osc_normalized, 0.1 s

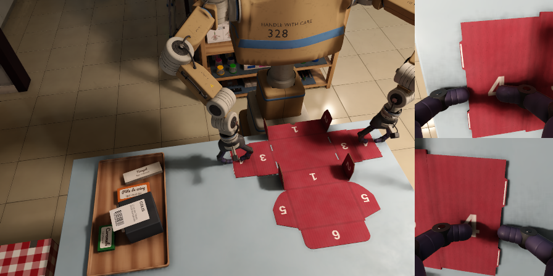R 416 -268 3, 0 17 -99, 0 -99 -17, 26, tips 0 -20 130, 0 22 131. L 412 235 3, 0 -17 -99, 1 -99 17, 27, tips 0 21 130, 0 -23 131. Base. Camera 1178 -392 1054, -65 2 -76, 11 99 -7

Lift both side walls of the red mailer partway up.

[-0.001, 0.006, 0.025, 0.000, 0.000, 0.000, 0.62, 0.000, 0.000, 0.000, 0.000, 0.000, 0.000, 0.001, -0.005, 0.026, 0.000, 0.000, 0.000, 0.61, 0.000, 0.000, 0.000, 0.000, 0.000, 0.000, 0.000, 0.000, 0.000]
